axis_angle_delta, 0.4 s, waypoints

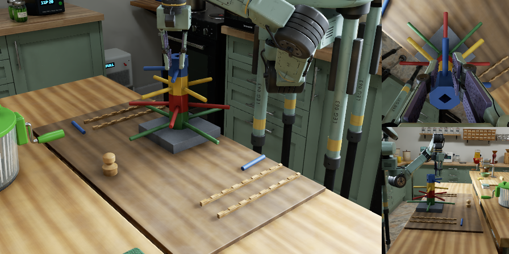R 524 -190 264, 0 -1 -100, 51 -86 1, 23. Base. Camera 1437 552 621, -72 -54 -43, -60 80 -1

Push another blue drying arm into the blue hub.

position: -0.1 0.0 4.2
base: 0.0 0.0 0.0
